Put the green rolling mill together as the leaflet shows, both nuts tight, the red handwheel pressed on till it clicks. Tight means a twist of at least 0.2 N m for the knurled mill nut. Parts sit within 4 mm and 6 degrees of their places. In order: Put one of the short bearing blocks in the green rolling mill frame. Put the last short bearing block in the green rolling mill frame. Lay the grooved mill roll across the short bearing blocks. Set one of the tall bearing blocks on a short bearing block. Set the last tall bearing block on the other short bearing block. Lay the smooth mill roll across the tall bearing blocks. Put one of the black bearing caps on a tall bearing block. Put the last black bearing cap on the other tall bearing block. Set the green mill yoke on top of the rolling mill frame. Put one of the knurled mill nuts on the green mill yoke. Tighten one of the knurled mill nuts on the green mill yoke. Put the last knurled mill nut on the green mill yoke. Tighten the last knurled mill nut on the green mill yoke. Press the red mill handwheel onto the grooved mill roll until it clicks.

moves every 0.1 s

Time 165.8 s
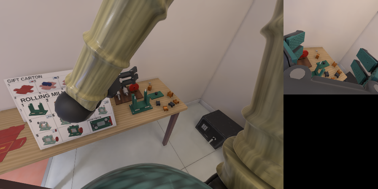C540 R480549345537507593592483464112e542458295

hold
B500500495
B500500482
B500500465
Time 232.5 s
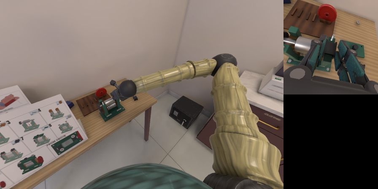C540 R455608374451566557576500565029e600551364

hold
hold
R500500500500500499512
hold
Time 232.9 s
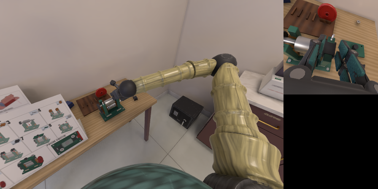C540 R455608374451566557576500565041e599551364

R499500499500500500500
hold
R500498500
R500487500
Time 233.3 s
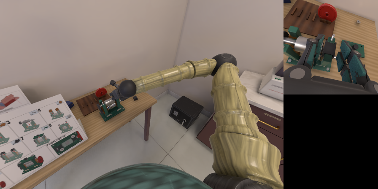C540 R455607374451566557576500565042e599550364

R502476501500501500512
R512474507500504500500
R523480516500506500500
R533499523500507501500
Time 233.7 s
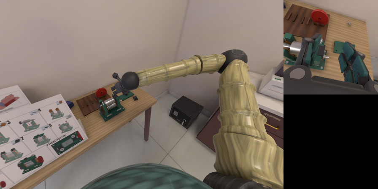C540 R462598379455566560580500560054e604545360

R538518526501508501500
R539530526501508500500e531525490
R538532526500508500500e529526490
R537534525500508500500e528524489
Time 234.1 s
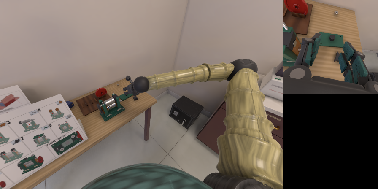C540 R479611390462565565586501550054e618554355

R534534524501508500500e522523491
R526531519501507500500e515521494
R517527514501505500500
R507521508
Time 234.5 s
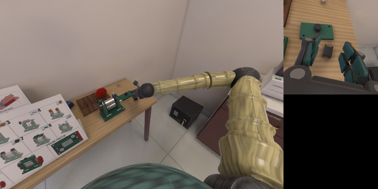C540 R488622397467565569590500543054e625563352

R501513504500501500500
R499507501
hold
hold
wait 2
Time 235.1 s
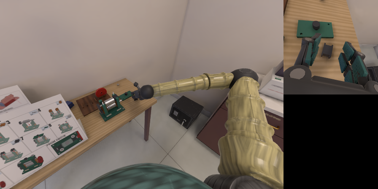C540 R489626398467564569591500542054e625565353

R498506501
R497512503
R497517503500500499500
R497517503
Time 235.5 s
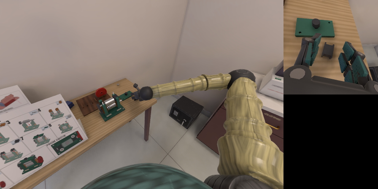C540 R488631399468565569591500542054e623567354

R498516503
R499512502
R500506501
hold
